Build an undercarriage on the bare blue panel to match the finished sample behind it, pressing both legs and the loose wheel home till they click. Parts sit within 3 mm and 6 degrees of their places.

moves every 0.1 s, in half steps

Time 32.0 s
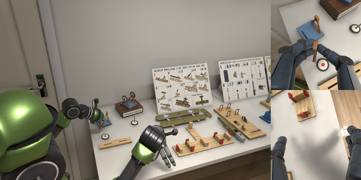C528 R541662408542586528515523404126t500425646i512574647m488574647e469676337 L459660459508572569599502487001t500509644i512490646m488492646e378675390

L479496565501420502500
L479496565503420500500
L477494563504422502500t500484493i500516493m500515493
L479494559501428502500
L481498552501438502500
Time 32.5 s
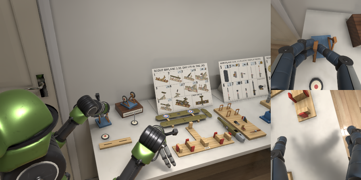C528 R541663408542586528515523404126t500425646i512574647m488574647e469676337 L454659471471571564593503538001t500509645i512490646m488492646e390670395

L485508538501454502500
L489518525501470502500
L492518512
hold
hold
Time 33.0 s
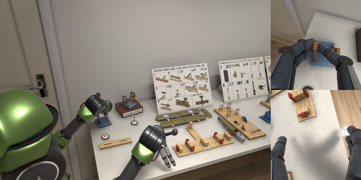C528 R541662408542586528515523404126t500425646i512574647m488574647e469676337 L452662475460571558585504553001t500509645i512490646m488492646e394666398

hold
hold
L498506501500498500500
L500512500498496501500
L500518500
L500518500
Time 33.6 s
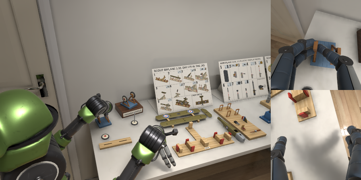C528 R541663408542586528515523404126t500425646i512574647m488574647e469676337 L452664475459571558584505554001t500509645i512490646m488492646e394666398

L497516500
L497516500
L497516500
L497514500
L497510500
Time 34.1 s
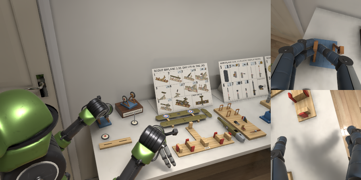C528 R541662408542586528515524404126t500425646i512574647m488574647e469676337 L452667476459571557584505554001t500509645i512490646m488492646e393667398

hold
hold
hold
hold
Lt500492497i500508497m500508497
Lt500499500i500501500m500501500
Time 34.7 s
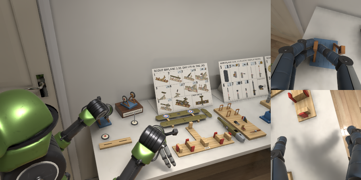C528 R541663408542586528515523404126t500425646i512574647m488574647e469676337 L452668476459571557584505554002t500510645i512490647m488492646e393667398

Lt500501500i500498500m500498500
Lt500503500i500497500m500497500
Lt500504499i500496499m500496499
Lt500508500i500492500m500492500
Li500494500
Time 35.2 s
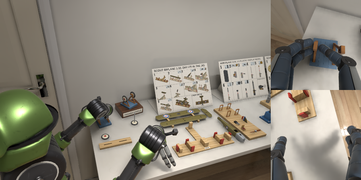C528 R541663408542586528515523404126t500425646i512574647m488574647e469676337 L452668476459571557584505554015t500516645i512484646m488485646e393667398

hold
Lm500497500
Lt500501500
L497492500t500501500
L494478502502504499500
L494462505502508496500
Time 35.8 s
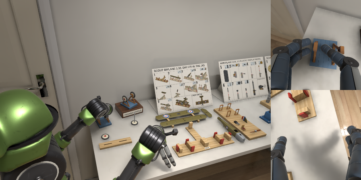C528 R541663408542586528515523404126t500425646i512574647m488574647e469676337 L452666476459571558584504554022t500520645i512481647m488481647e393667398

L491450508503510495500
L496450511505510493500
L506458513503508495500
L514476514
L515494511
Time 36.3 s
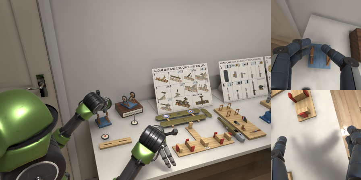C528 R541662408542586528515524404126t500425646i512574647m488574647e469676337 L453659478465571561587501549022t500520645i512481647m488481647e394666400

L511510509
L507518505
L503520503
L501524502
L500526500
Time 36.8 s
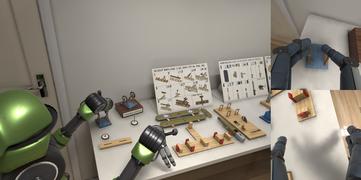C528 R541662407543586528515524404126t500425646i512574647m488574647e469676337 L455660479465570562587500549021t500520645i512481647m488482645e395666400

Lm500498502
hold
hold
R502506512501496507500t500508500i500492500m500492500 L497516500m500499503
R504512520502492514500t500512500i500488500m500488500 L497506500m500499503
R506518539501486526500t500511500i500489500m500489500 L496492498
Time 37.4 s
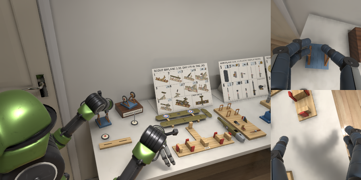C528 R541663409540587529516524404118t500432646i512567647m488567647e470676338 L455660479465570562587501549022t500520645i512481647m488481646e395666400

R505520559500478537500t500502500i500499500m500499500 L492478499500502497500m500499503
R493508582497468547500t500512502i500491502m500491502 L472460495497508497500
R476492599494458552500t500502500i500498500m500498500 L444446489493518495500m500501500
R452472614490452550500t500514501i500489501m500489501 L404454479488534495500m500501499
R431456620486450543500t500522500i500483501m500483501 L370474473482546494500m500501498
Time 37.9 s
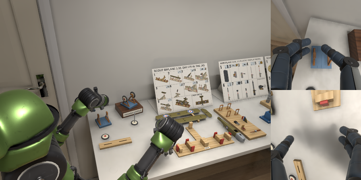C528 R539665424507595531528528408099t500442647i512558648m488558648e484668349 L449654478471573562591501542022t500520645i512481647m488481648e392667401

R412448623483452533500t500500499i500501499m500501499 L358490473479550494500
R399442619482456523500t500490498i500507498m500507498 L363498474481548493500
R388444612482460515500t500484498 L393498478485538494500
R381446604482466510500 L422500482489528496500
R375452600483470504500 L454500489
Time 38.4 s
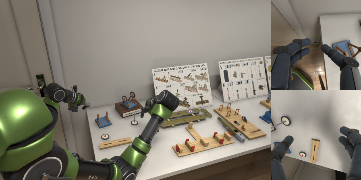C528 R519655447483597517549523416102t500440646i512559647m488559647e491655370 L426653473492581559599500514022t500520645i512481647m488481647e374674399

R368456595483474501500 L476500494
R361462590483478498500
R357468585483482496500
R354478581485488494500
R351490578485494492500
